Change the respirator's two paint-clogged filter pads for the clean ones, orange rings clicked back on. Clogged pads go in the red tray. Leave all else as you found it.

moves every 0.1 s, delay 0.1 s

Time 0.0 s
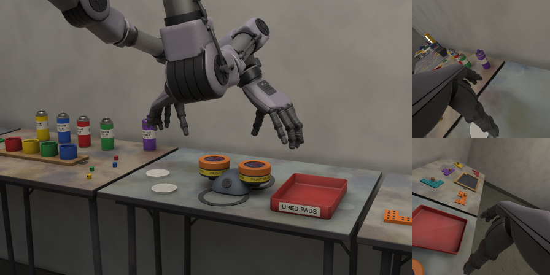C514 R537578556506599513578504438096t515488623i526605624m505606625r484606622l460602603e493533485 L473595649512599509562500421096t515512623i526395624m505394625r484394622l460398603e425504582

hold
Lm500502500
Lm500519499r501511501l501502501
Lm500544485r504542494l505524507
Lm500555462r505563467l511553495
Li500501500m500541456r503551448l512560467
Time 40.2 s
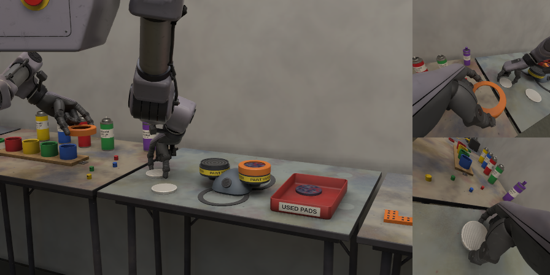C514 R462624635495600498452500588043t515507624i524587625m505543569r489540561l473538556e468553539 L404591632551577463449493414053t515499624i525407626m505455562r488457556l472460551e368554549

R500493499m500500497r500501498l500501498
R500488500
R504483498
R510478494i499491500m500501498r500501499l500501499
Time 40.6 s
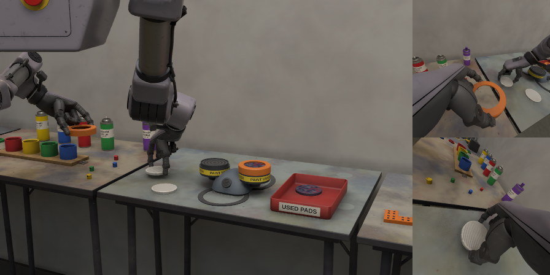C514 R462620634495600498452500588043t515507624i524586625m505543566r488541559l473539553e467554538 L404591632551577463449493414053t515499624i525407626m505455562r488457556l472460551e368554549

R521474487
R530471482
R536472478
R539473477
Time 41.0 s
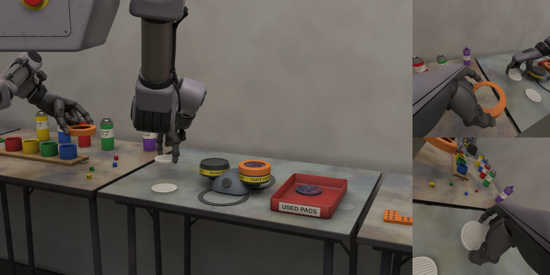C514 R471610628496600498452500588044t515507624i524586626m505544564r488542558l472539553e470558532 L404591632551577463449493414053t515499624i525407626m505455562r488457556l472460551e368554549

R540474476
R541474476499500500500
R542476475
R542480475
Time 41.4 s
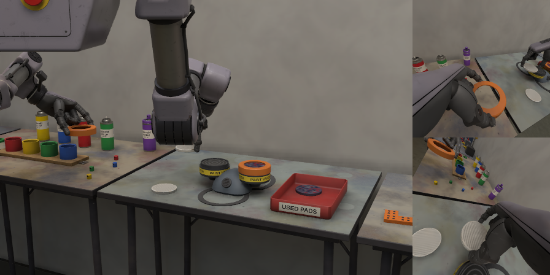C514 R487599619496600498452500588044t515507624i524586626m505544564r488542558l472539553e482563524 L404591632551577463449493414053t515499624i525407626m505455562r488457556l472460551e368554549

R539492477
R534504480 Lt505452491
R522515486
R510518494
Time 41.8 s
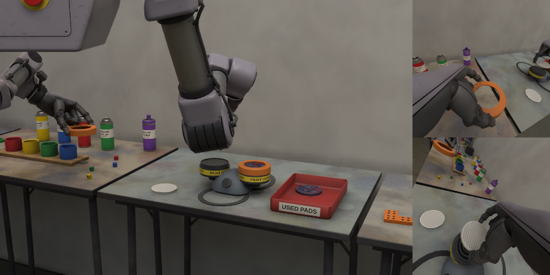C514 R502597609496600497452500588044t515507624i524586626m505544564r488542558l472539553e498564515 L404591632551577463449493414053t514499624i525407626m505455562r488457556l472460551e368554549

R502513499
hold
Lt508456493i496551490
R500500500 Lt508459494i496548492
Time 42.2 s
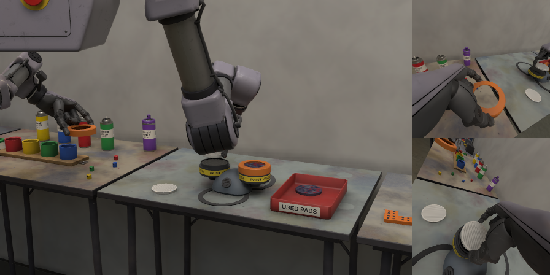C514 R504601609495600497452500588044t515507624i524586626m505544564r488542558l472539553e500564513 L404591632551577463449493414052t513498624i525406626m505455562r488457556l472460551e368554549

R499501500 Lt507462496i496545494
R500506501 Lt506463496
R500511502 Lt505461495i496546493
R500512502 Lt505454493i495552490
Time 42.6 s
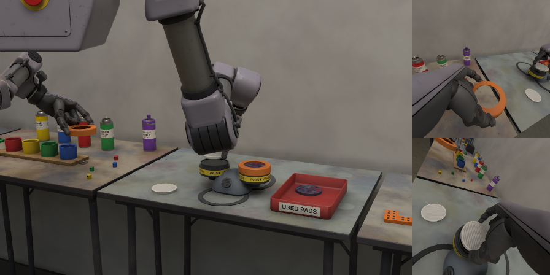C514 R504603609496600497452501588044t515507624i524586626m505544564r488542558l472539553e500564513 L404591632551577463449493414053t515499624i525407626m505455562r488457556l472460551e368554549

R500510501500500499500 Lt505452492i495553489
R500507500 Li495554488
R500505500
R500503500
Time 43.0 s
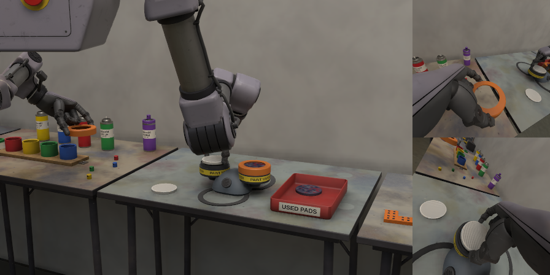C514 R504606609496600497452501588044t515507624i524586626m505544564r488542558l472539553e499564513 L404591632551577463449493414053t513498624i525407626m505455562r488457556l472460551e368554549

hold
hold
Rt501504500i500496500 L499507499
R500499499t500501500i500500501 L498514499
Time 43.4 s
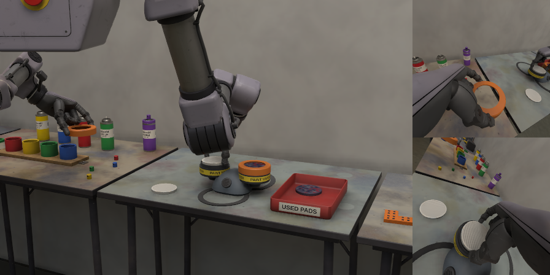C514 R504607609496600497452501588044t515507624i524586626m505544564r488542558l472539553e499564513 L404591632551577463449493414053t513498624i525407626m505455562r488457556l472460551e368554549

Rt500499500i500501500 L498518499t508452491
R500498500 L498516499501499500500
R500495501t500499500i500500499 L499509500
R499492501t500499500i500501500
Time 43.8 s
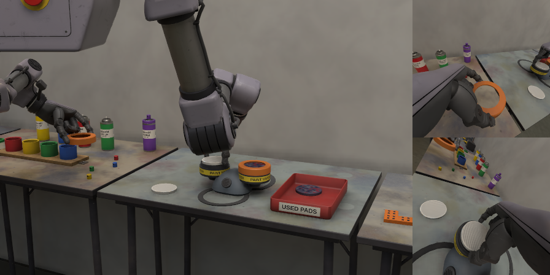C514 R504606609496600497452501588046t515505624i524588626m505544564r488542558l472539553e499564513 L403598631552578464450494414053t514498624i525406626m505455562r488457556l472460551e368555548

R494487503499501502500t500494500i500505500m500500501 L500500500
R485484506498502504500t501492500i501508500m500499505r500499504l500499503 Lt507454492i495553489
R472486512496503507500t500490500i501509500m500500506r500499505l500499504 Lt507456493i496551491
R460491517495504510500t500490500i501510500m500500506r500499506l500499505 Lt506458494i495549492
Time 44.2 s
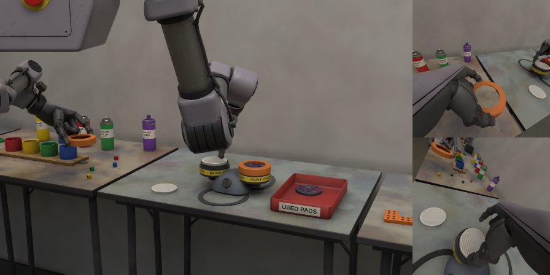C514 R500601611493600495454501589055t515499624i525594625m505544567r488541560l473539554e498564515 L403598631552578464450494414053t515498624i525406626m505455562r488457556l472460551e368555548

R453495520494505512500t500492500i501507500m500500505r500499504l500499504 Lt506455493i495552490
R452497519494505512500 Lt506453492i495554489
R452499519494505512500m500500502r500500502
R452500519494505512500m500500501
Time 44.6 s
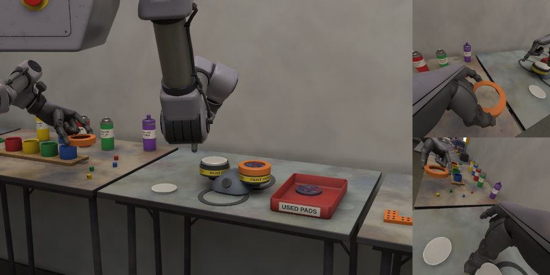C514 R480599618476596488460501592069t515490624i526603625m505544573r489540565l473538559e486562524 L403598631552578464450494414053t516498624i525406626m505455562r488457556l472460551e368555548

R452500519494506512500
R452500519494506512500
R452501519494506513500
R452501520494505513500
